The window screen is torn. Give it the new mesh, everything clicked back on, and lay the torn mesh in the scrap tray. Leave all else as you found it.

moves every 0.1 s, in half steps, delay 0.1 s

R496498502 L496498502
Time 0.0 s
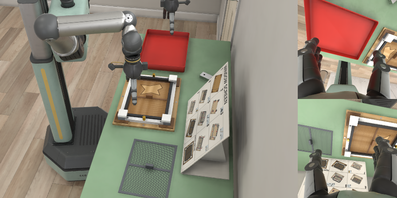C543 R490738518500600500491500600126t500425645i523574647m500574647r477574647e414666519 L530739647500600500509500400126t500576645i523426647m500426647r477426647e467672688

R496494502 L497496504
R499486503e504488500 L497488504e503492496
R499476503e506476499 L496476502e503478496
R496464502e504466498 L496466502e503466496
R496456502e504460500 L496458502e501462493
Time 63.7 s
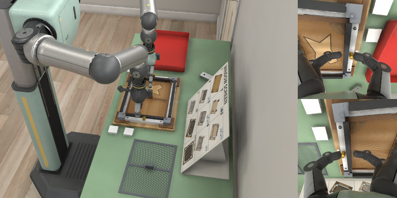C543 R495780524499600495514505599025t500478629i523603629m500520631r477602629e470672468 L504780592500600505513495599024t500522629i523398629m500480631r477397629e496674653

R501534502499502498500 L502534499
R499530503t500502500m500498500 L502530499497500499500t500499500m500502500
R497518504t500505500m500495500 L496518500t500495500m500505500
R495506503m500495500 L494506501m500505500
Rt500504500m500495500 Lm500505500
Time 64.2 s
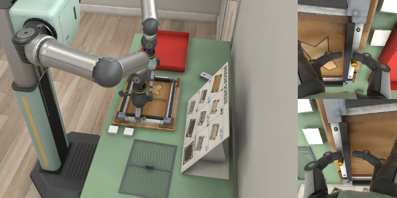C543 R496787524499600495515505599020t500480629i523603629m500518631r477602629e472677470 L504787592500600504514496599020t500520629i523398629m500482631r477397629e497679652

Rt500503500m500495500 L496498500t500497500m500505500
Rt500503500m500495500 Lt500497500m500505500
Rt500503500m500495500 Lt500497500m500505500
Rt500499500m500495500 Lt500496500m500505500
Rt500500499m500499499 Lt500498498m500505497r500501501
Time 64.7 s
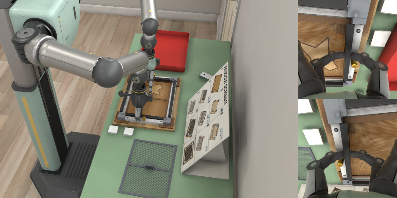C543 R495787524500600495515505599010t500484630i523603629m500511631r477602629e472677470 L504787592500600504514496599010t500516630i523398629m500489631r477397629e497680653

R498494501t500506496i500497503m500490494r500498501 L498494501t500492494i500504504m500514490r500505504
R497490499t500513492i500494505m500482487r500495504 L498490501t500486490i500506505m500523482r500506505
R498488501t500517489m500476482r500494505 L497488499t500485489m500524481r500506505
R497486504i500494505r500494505 L497486499t500484490i500506505m500525481r500506505
Rt500516490i500494505m500475481r500494505 Li500506505r500506505
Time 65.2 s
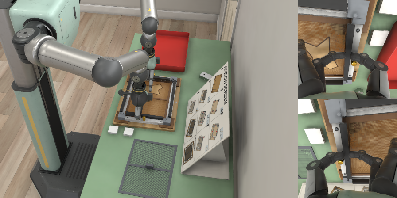C543 R495785525500600495515505599007t500485628i523597634m500510630r477597634e471675470 L504785592500600504514496599007t500514628i523403634m500489630r477404634e497678653

R498496501t500516490i500494505r500493505 Li500507505r500507505
Ri500493505r500493504 L498498501i500507505m500526481r500507504
Rr500493504 Lr500507504
R497494499r500493504 L498496501i500505503r500507504
R497478499i500497502m500474480r500493504 L498480501i500503502m500526480r500507504
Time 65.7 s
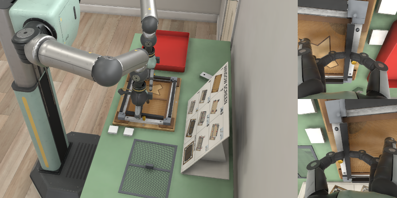C543 R495785525499600495515505599007t500485628i523589640m500510631r477588640e471675470 L504784592500600504514496599007t500514628i523411640m500490631r477413640e497678653

R496460497500496500500i500496502r500493504 L499462498500502500500r500507504
R488452484500484500500r500494503e483462484 L505452491500514500500i500502501
R477454465500470500500 L514452482500526500500e500464482
R468470446500456500500i500497502r500497501 L524468471502540499500
R462488434502446499500i500496502r500498501 L530486461502550499500i500502501r500501500
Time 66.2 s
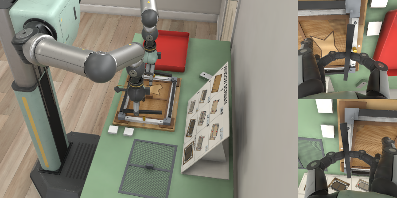C543 R491774518501600495493505600007t500485629i523585642m500510631r477579645e465666462 L507774588501600504532496595007t500514628i523415642m500490631r477420645e497670650

R460500428500442500500 L531498459500554500500
R462498429500440500500 L534498460500554500500
R462498434500440500500 L533498462500554500500i500502501r500501500
R460498435500440500500i500498501 L533498462500556500500e504488452
R460498435500442500500 L534498464499556498500e502488453
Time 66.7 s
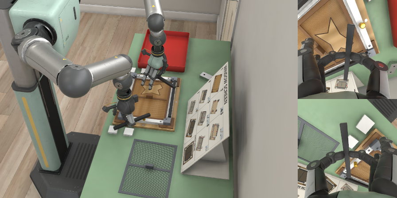C543 R481774498503600497441504580007t500485629i523581644m500510631r477578645e446667444 L517774577502600504575496566007t500514628i523417643m500490631r477422645e498668638

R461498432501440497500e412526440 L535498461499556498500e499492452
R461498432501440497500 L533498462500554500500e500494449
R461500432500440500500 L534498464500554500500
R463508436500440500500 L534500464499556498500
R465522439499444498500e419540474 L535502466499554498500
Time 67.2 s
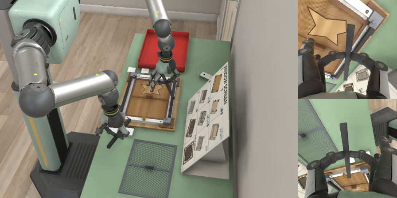C543 R470775479505600501407504536007t500485629i523579645m500510631r477578645e420673430 L527774566503600502598496519007t500514628i523418644m500490631r477422645e498666625

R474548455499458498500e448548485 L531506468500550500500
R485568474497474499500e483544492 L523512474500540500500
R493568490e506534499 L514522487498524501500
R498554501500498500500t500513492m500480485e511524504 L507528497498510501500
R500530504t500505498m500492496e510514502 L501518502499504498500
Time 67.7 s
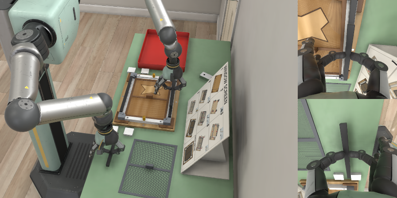C543 R466791471504600502401504515007t500485629i523579645m500509631r477578645e414684428 L533779560503600501599497488007t500514628i523418644m500490631r477422645e498669616

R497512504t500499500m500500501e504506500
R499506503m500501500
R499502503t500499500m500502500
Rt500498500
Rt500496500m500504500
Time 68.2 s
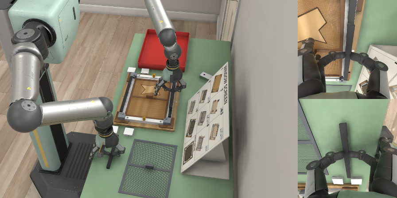C543 R466793471504600502401504515008t500484629i523581644m500510631r477580644e414685428 L533779560504600501599496487007t500514628i523418644m500490631r477422645e498669616

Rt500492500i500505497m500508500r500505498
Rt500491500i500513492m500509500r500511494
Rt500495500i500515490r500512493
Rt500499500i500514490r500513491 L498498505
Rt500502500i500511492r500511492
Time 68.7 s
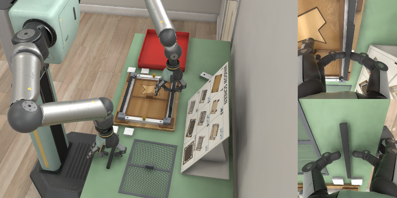C543 R466793472504600502401504515026t500476629i523594635m500520631r477592638e414685428 L533779560504600501599496487007t500514628i523418644m500490631r477422645e498669616

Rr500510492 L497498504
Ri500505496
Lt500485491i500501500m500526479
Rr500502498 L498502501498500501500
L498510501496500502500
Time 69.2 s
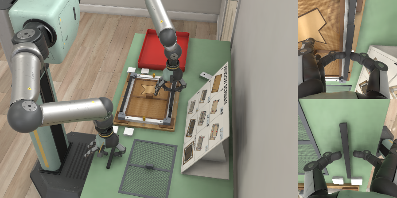C543 R466793472504600502401504515024t500478629i523602629m500520631r477602630e414685428 L533779560504600500599497487007t500514628i523419644m500490631r477422645e498669617

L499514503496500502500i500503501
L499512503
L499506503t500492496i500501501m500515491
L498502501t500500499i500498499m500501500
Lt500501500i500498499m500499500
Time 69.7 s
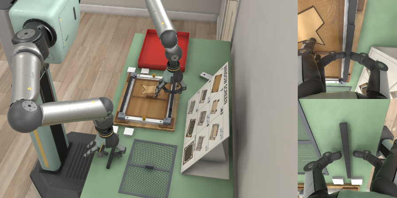C543 R466793472504600502401504515024t500478629i523603629m500520631r477602629e414685428 L533782560503600499599497487007t500515629i523420644m500490631r477422645e498672617

Lt500501500
L497500504t500501500m500499500
Lt500501500
Lt500505500i500498499m500495500r500498499
Lt500509501i500489494m500490499r500488494
Lt500509500i500484490m500491499r500483491
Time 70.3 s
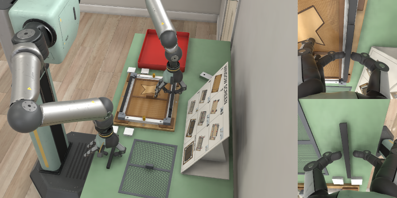C543 R466793472504600502401504515024t500478629i523603629m500520631r477602629e414685428 L533783560503600499599497487014t500518629i523418643m500486631r477422645e498672617

Lt500504500i500485490m500495499r500486492
Lt500499500i500488491m500499500
L496498502t500498500i500492494r500491493
R498494501t500499500m500501500 L496494502t500500501i500495496m500499500r500489492
R498478501 L495476503t500505500m500495500r500487490
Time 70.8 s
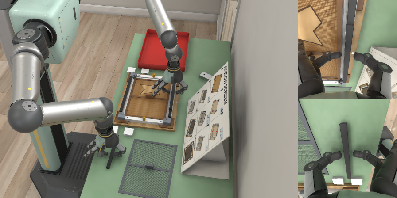C543 R466793472504600502401504515024t500478629i523603629m500520631r477602629e414685428 L534783560503600499599497488025t500522629i523399630m500479630r477410639e498672617

R498458501 L487460502t500508501m500492500r500485488
R498434501500502500500 L462458500500502504500t500508500i500499499m500492500r500486488
R504422500500508500500 L432466497502502510500i500498498r500485486
R520430495501526502500 L404484494504502514500m500495501r500478481
R534444488503542505500 L385502490503502516500r500471475e499496498
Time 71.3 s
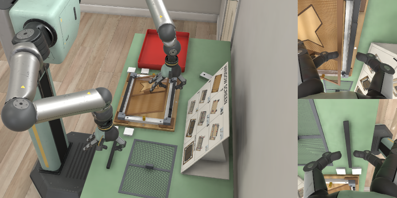C543 R467780471505600502402504518026t500477629i523603629m500521631r477602629e410682427 L529773560500600499599500488040t500530629i523399631m500472630r477416641e498666620

R543468484505550506500 L379518488504504514500i500497497m500499500r500463476
R543488484504554505500 L387530489505504511500r500444467
R541498485504556505500 L408542497r500452468
R542496487506554504500 L428540497502506508500t500477498r500492493
R547496487506554504500e542488513 Lt500491499r500505505
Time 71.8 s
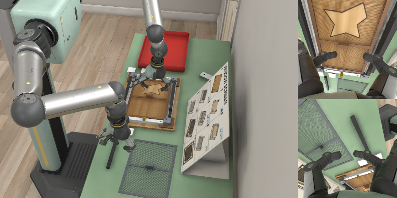C543 R479773467501600505421498561026t500477629i523603629m500521631r477602629e417679429 L507776558489599502599511487052t500540630i523399631m500470630r477391622e498666620

R554498488504556505500e545492516 L502506504r500507507
R556498487503556505500e543498515 Lr500505505
R549500486504554505500e535498512
R546498485506554504500e533500513 Lt500501500
R544498486506556504500
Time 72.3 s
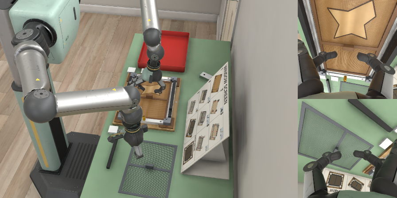C543 R495773463501600510467491594026t500477629i523603629m500521631r477602629e429677433 L506778558489599502598512487044t500531629i523399631m500470630r477397628e498668619

R545500488504554505500
R545504488504552505500
R538520491504544503500
R530532493501534502500
R514534496500518500500
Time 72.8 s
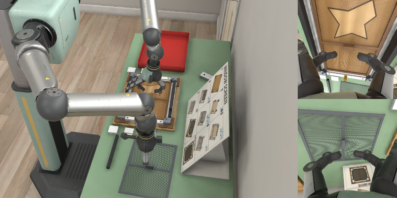C543 R506776459502599514514486598026t500477629i523603629m500521631r477602629e437681436 L505778558489599502598511487044t500532629i523399631m500470630r477397629e498668619

R503528501
R497516504
hold
R498498501500500500500
hold
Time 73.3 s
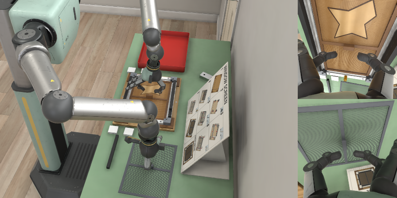C543 R507782458503599513519486597026t500477629i523603629m500521631r477602629e438683437 L505778558489599502598511487044t500532629i523399631m500470630r477397629e498668619

hold
hold
R497496504
hold
R498496505
hold
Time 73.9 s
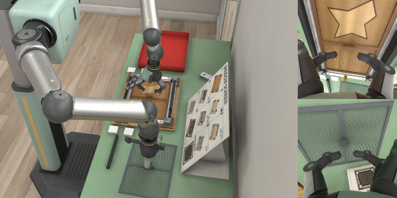C543 R507781458502599513519486597026t500477629i523603629m500521631r477602629e438683437 L505778558489599502598511487044t500532629i523399631m500470630r477397629e498668619

hold
L497502504
L496512502
L496526502
L498532501501500497500
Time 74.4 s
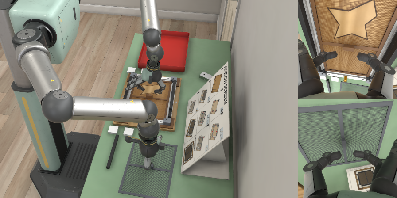C543 R507781459502599513519486597026t500477629i523603629m500521631r477602629e438683437 L505780558489599502598511487044t500532629i523399631m500470630r477397629e498670618

L497532504t500497500i500498498m500502500
L497522504t500494500m500505500
L496510502t500494500
L498502501t500495500m500505500
Lm500505500
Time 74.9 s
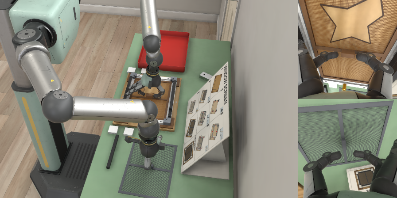C543 R508781459502599513519486597026t500477629i523603629m500521631r477602629e438683437 L505786558490599503599510487037t500528629i523400632m500473630r477397629e498673617

Lt500497500m500505500
Lm500505500
Lt500497500m500500501
Lt500496498i500499499m500509496r500503502
L497494504t500490494i500502501m500519489r500506505
